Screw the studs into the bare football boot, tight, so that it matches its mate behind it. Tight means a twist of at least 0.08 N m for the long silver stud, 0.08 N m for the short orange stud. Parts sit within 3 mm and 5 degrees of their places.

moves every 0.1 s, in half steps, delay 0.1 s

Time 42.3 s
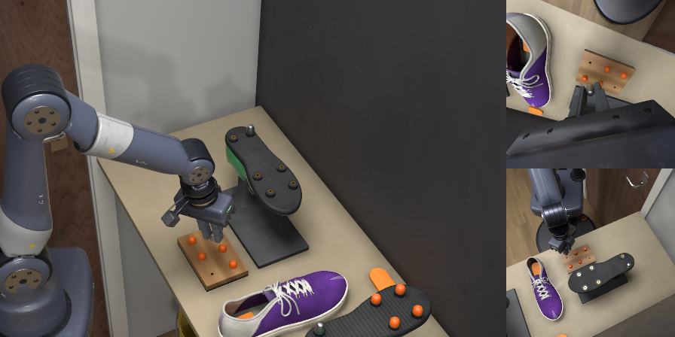C544 R493824539523597508405520525017e415717506

R510412570484398480500
R511420580478396487500
R514432587475396493500
R514444595474396498500
R515454599472394504500
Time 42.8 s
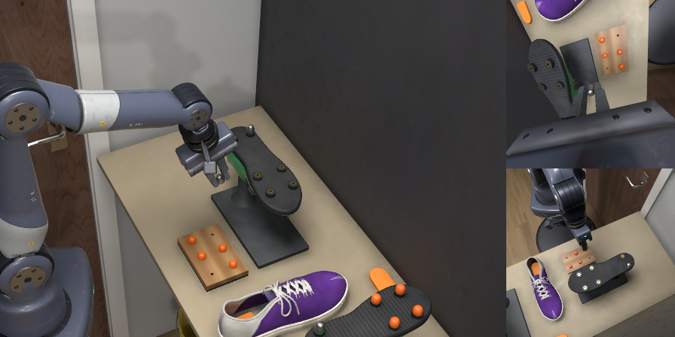C544 R496804558525596515424529442017e413717508

R515468599473396511500
R515480599474396515500
R513494591477400513500
R511508574483410511500
R507520553490424508500
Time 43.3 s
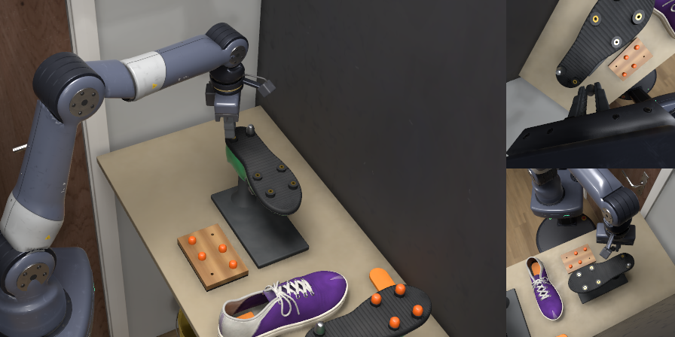C544 R499797584505600504505504400017e432725527

R504526529495442503500
R501518513500464500500
R500508502500482500500
R498502498
hold
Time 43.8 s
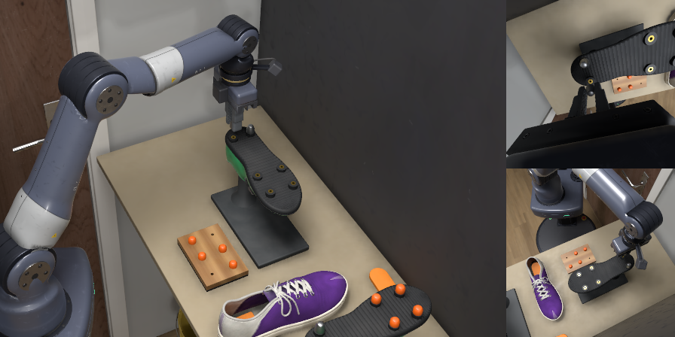C544 R501802593500600500550500413017e439731535

R498500498
hold
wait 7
R498506498
R498514498
R498520500
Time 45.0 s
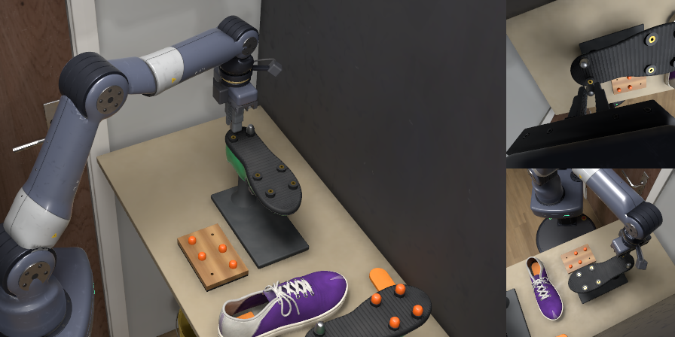C544 R500803593501600500550500414017e439731535

R498522500
R498520498
R498516498
R498508498
R498504498500506500500
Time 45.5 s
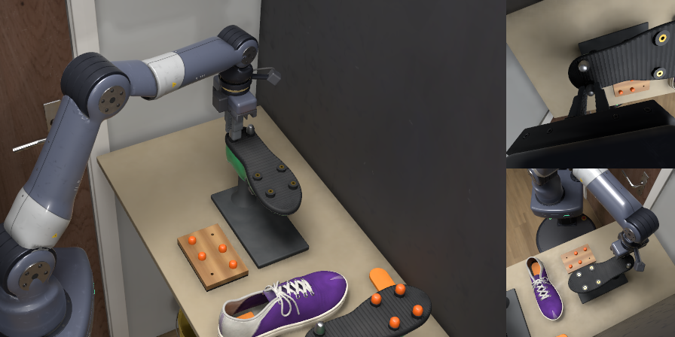C544 R500808593501600500550500414017e439732536

R498500498500544500500
R498500498500588500500
R498500498500608500500
R498500498500612500500
R498500498500612500500
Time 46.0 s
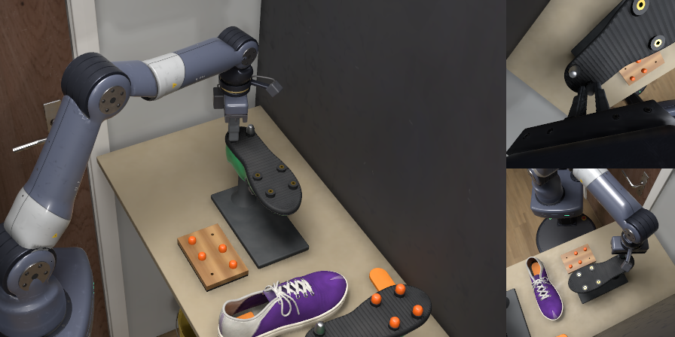C544 R500809593500600500489500401017e440732536

R498500498500614500500
R498500498500612500500
R498500498500612500500
R498500498500610500500
R498500498500614500500
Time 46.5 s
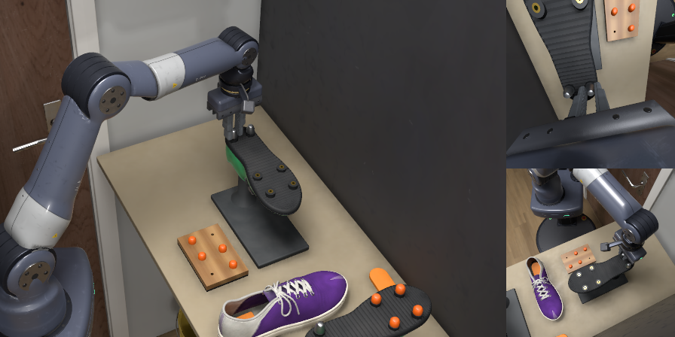C544 R501809593500600500413500450017e440732536

R498500498500612500500
R498500498500610500500
R498500498500614500500
R497500497500614500500
R497500497500610500500
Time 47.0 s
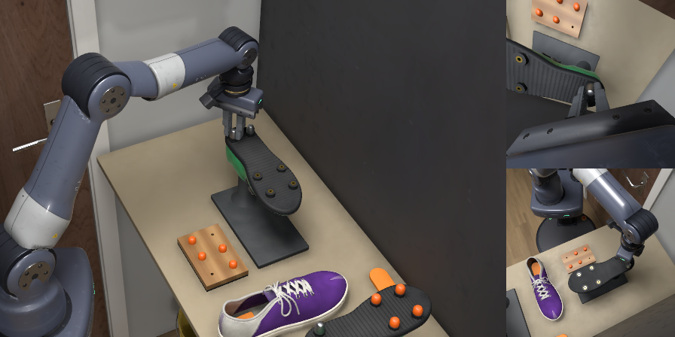C544 R501809593500600500420500560017e440732536

R497500497500610500500
R497500497500610500500
R497500497500612500500
R497500497500612500500
R497500497500610500500
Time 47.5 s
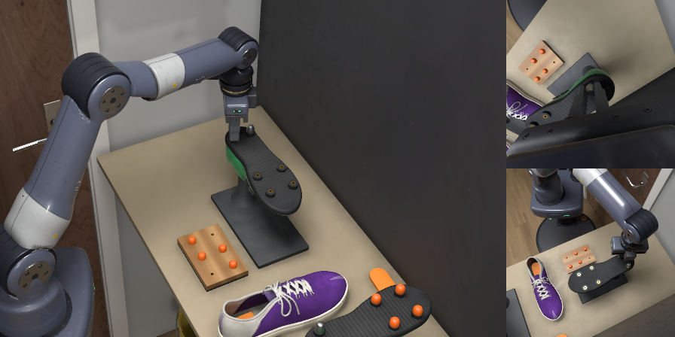C544 R501809593501600500500500600017e440732536

R497500497500612500500
R496500499500612500500
R496500499502612500500
R496500499502612500500
R498500500500610500500
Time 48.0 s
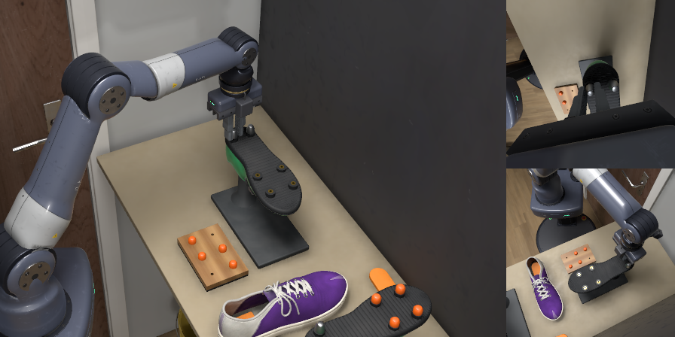C544 R501809593501600500586499550017e439732536

R498500500500612500500
R498500500502612500500
R498500500502604500500
R498500500500564500500
R498500500500524500500
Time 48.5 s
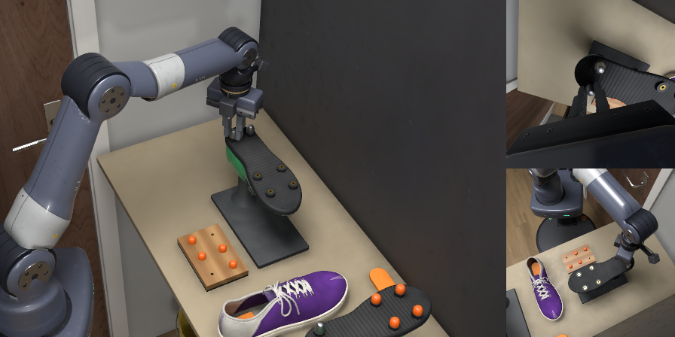C544 R501809593500600500588500453017e440732536

hold
hold
R498500500500500500510
R498500500500492500508
R498498498500450500500
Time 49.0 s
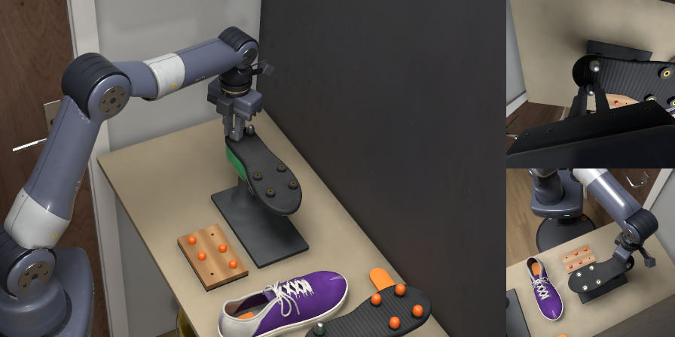C544 R500809593500600500582500443020e440732536

R501496496502406500500
R500496498502384500500
R498498498500378500500
R498498498500380500500
R498498498500380500500
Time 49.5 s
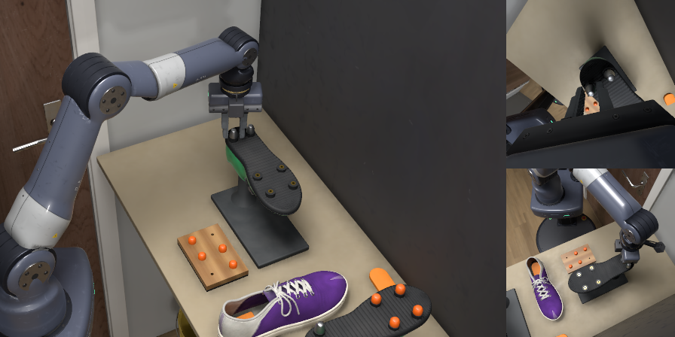C544 R501809593500600500598500520025e440732536

R498498498500378500500
R498498498502380500500
R498498498502380500500
R498498498500378500500
R498498498500382500500
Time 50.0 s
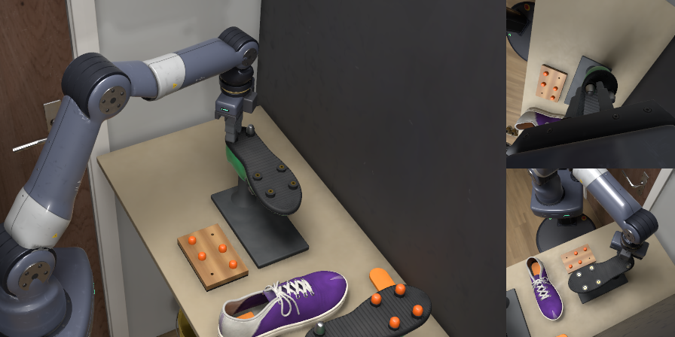C544 R501809593500600500523500597025e440732536

R498498498500382500500
R498498498500382500500
R498500498500380500500
R498500498500378500500
R498498498500380500500
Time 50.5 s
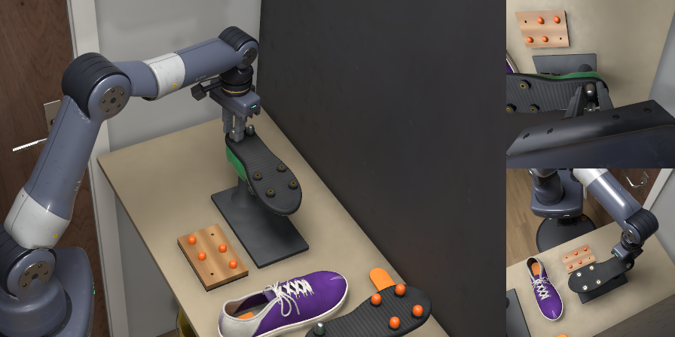C544 R500809593500600500423500564025e440732536

R498498498500382500500
R498498498500378500500
R498498498502380500500
R498498498502380500500
R500498498500380498500
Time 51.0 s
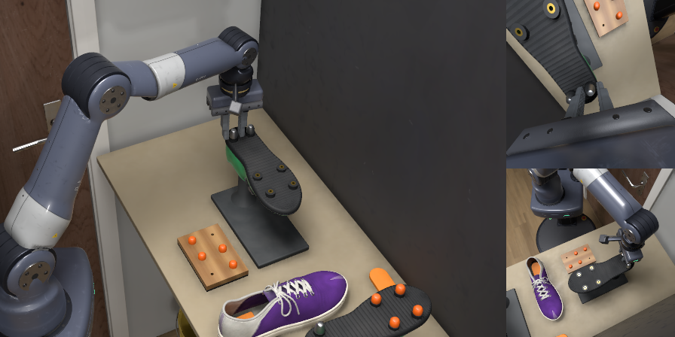C544 R500809593500600500409500458025e440732536

R500498498500388498475
R498498498500430500500
R498498498500482500500
R498500498500544500500
R498500498500594500500
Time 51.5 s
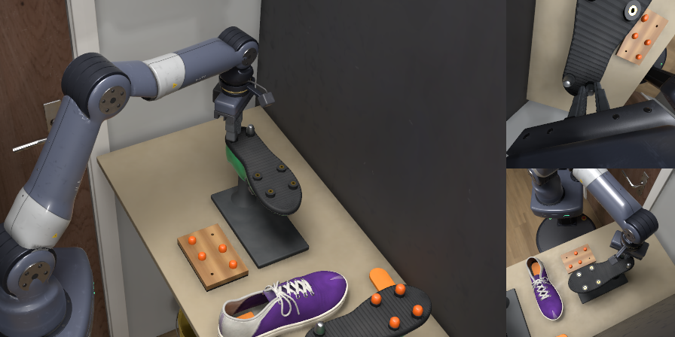C544 R501809593500600500457500410016e440732536

R498500498500616500500
R498500498500618500500
R498500498500620500500
R498500498500620500500
R498500498500620500500
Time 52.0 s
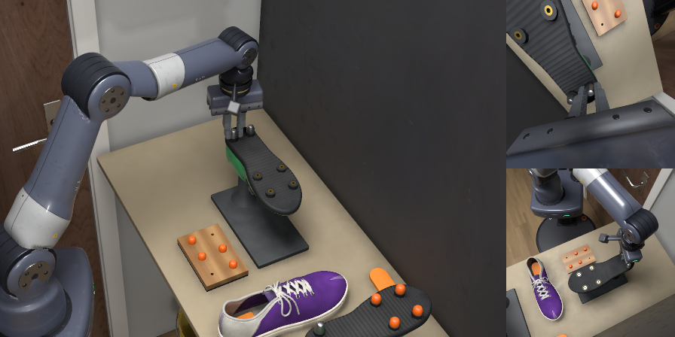C544 R501809593500600500401500483016e440732536

R498500498500618500500
R498500498500622500500
R498500498500620500500
R498500498500620500500
R498500498500620500500
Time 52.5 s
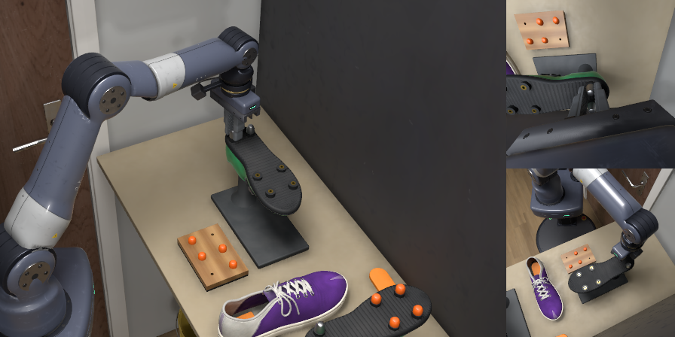C544 R501809593500600500442500581016e440732536

R498500498500620500500
R498500498500622500500
R498500498500620500500
R498500498500620500500
R498500498500620500500
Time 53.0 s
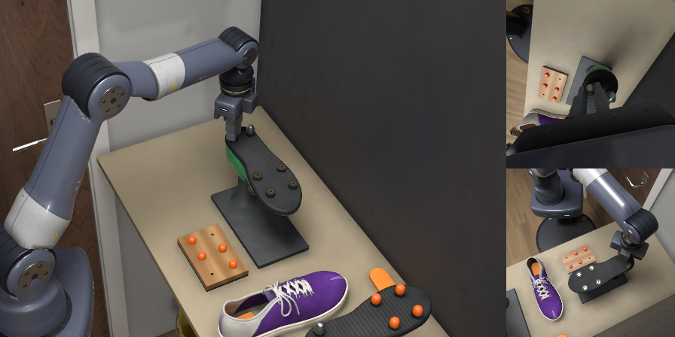C544 R501809593500600500548500588016e440732536

R498500498500620500500
R498500500500620500500
R498500500500622500500
R498500498500620500500
R498500498500612500500
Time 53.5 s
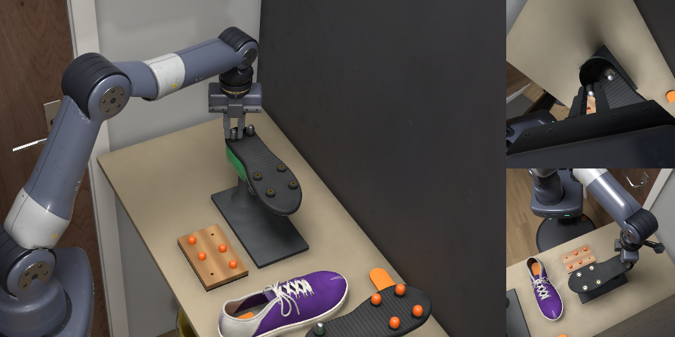C544 R501809593500600500600500494016e440732536

R498500498500572500500
R498500498500526500500
hold
hold
R498500498500500500510
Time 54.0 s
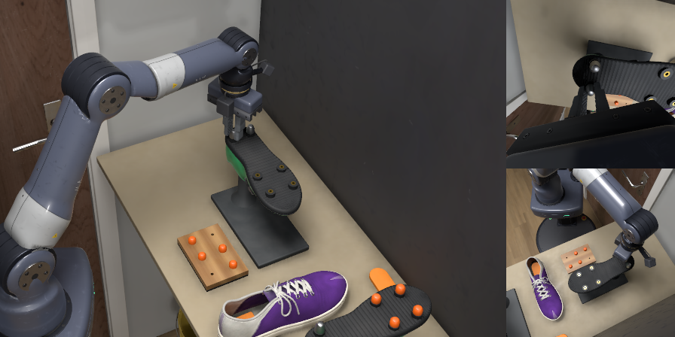C544 R501809593500600500583500444016e440732536

R498500498500494500509
R498500498500452500500
R498498498500404500500
R498498498500384500500
R498498498500380500500
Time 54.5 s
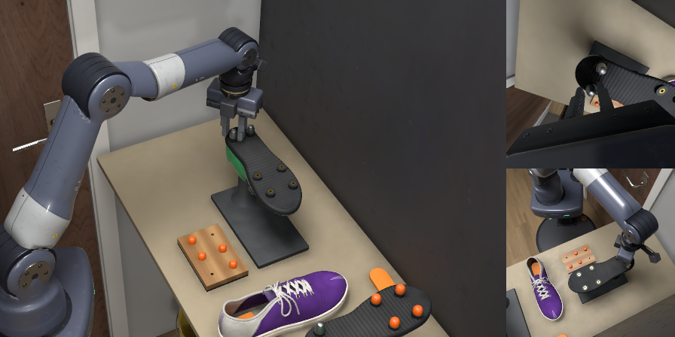C544 R500809593500600500599500487025e440732536

R498498498502380500500
R498498498502380500500
R498498498500382500500
R498498498500380500500
R498498498500380500500
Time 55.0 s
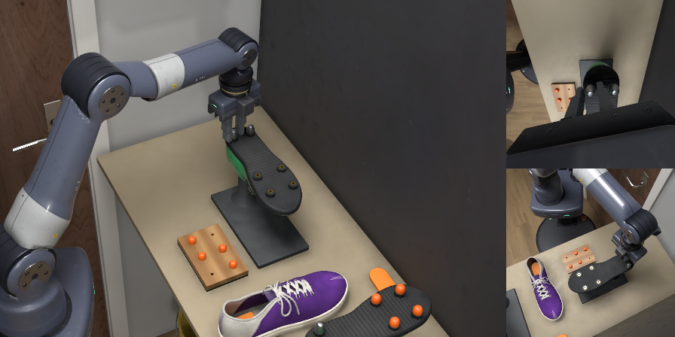C544 R500809593500600500564500577025e440732536

R500498498500378500500
R498498498500378500500
R498498498500380500500
R498498498500382500500
R498498498500380500500
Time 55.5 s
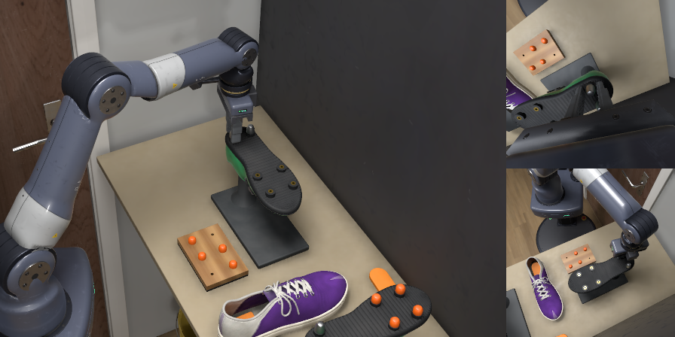C544 R500809593500600500458500591025e440732536

R498498498500380500500
R498498498500380500500
R498500498500382500500
R498500498500380500500
R498498498500380500500
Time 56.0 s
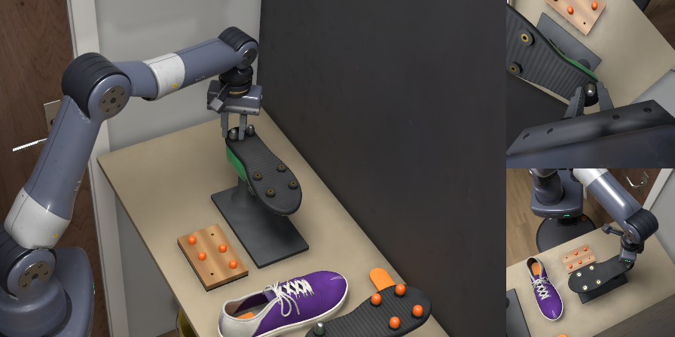C544 R500809593500600500400500501025e440732536

R498498498500380500500
R498498498502378500500
R500498498502388500475
R500498498500428500500
R498498498500480500500
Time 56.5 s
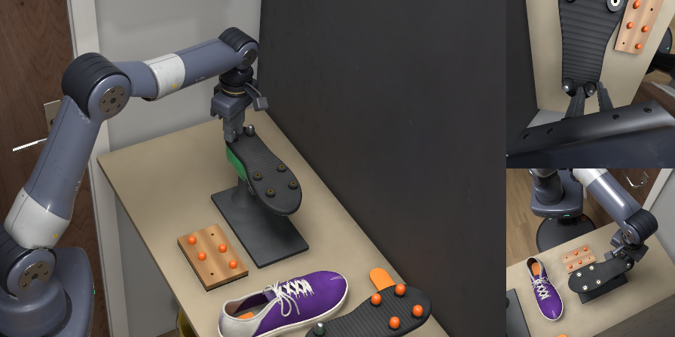C544 R501809593500600500453500412019e440732536

R498498498500546498500
R498500498500594498500
R498500498500616500500
R498500498500620500500
R498500498500622500500
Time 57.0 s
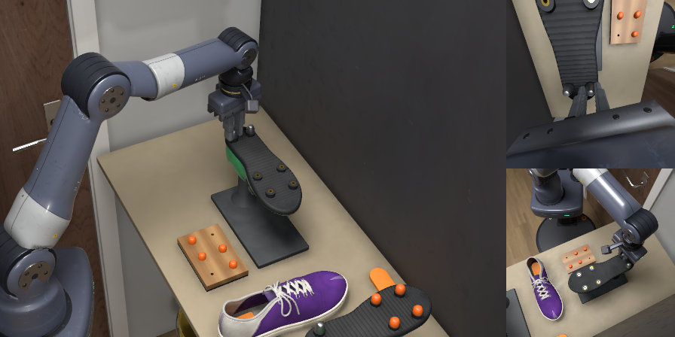C544 R501809593501600500419500441017e440732536

R498500498502620500500
R498500498502622500500
R498500498500622500500
R498500498500622500500
R498500498500620500500
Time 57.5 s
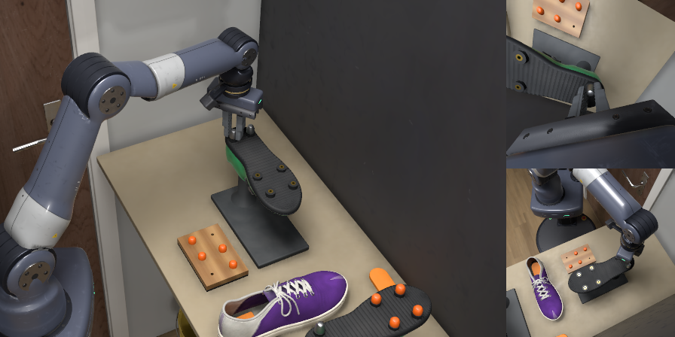C544 R501809593501600500418501558017e440732536

R498500498500620500500
R498500498502620500500
R498500498502620500500
R498500498500620500500
R498500498500622500500
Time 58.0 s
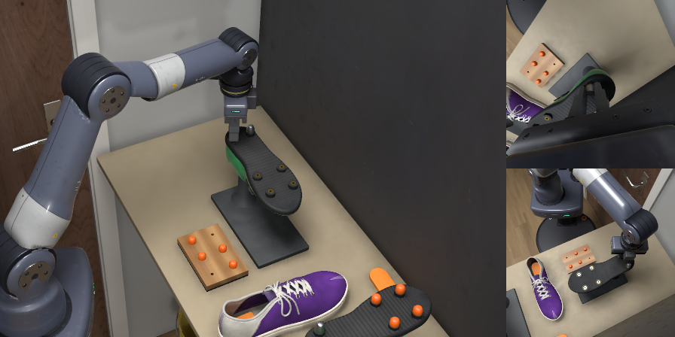C544 R501809593500600500505500600017e440732536

R498500498500622500500
R498500498500620500500
R498500498500620500500
R498500498500618500500
R498500498500620500500
